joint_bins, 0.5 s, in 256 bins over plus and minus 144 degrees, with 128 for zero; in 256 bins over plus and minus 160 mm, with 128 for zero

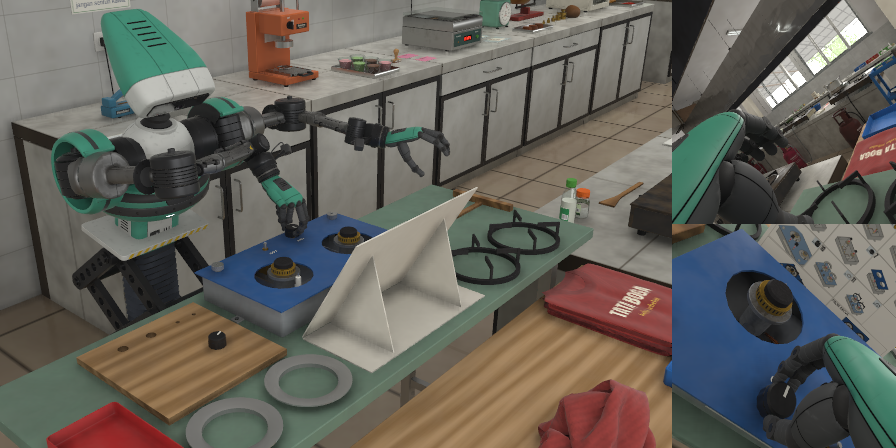R joints 111 -5 -94 107 64 -95 109, 358 169 98, 0 0 -100, 100 6 0, 28, tips 15 26 124, 24 69 125, 6 68 125, -10 43 56, -22 42 51. L joints 118 103 -103 122 14 -47 77, 545 515 226, 63 31 -71, -63 -33 -71, 73, tips 15 -3 125, 21 -91 126, 4 -91 125, -12 -91 122, -27 -91 108. Torso joints 189. Base. Camera 1598 -1089 872, -60 69 -40, 76 65 0

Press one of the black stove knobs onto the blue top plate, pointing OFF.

126 128 127 128 126 128 128 32 128 131 126 127 125 127 127 126 127 128 128 128 128 128 128 128 128 128 128 128 128 128 195 128 128 128 128 128 128 128 128 128 128 128 128 128 128 128 127 128 128 128
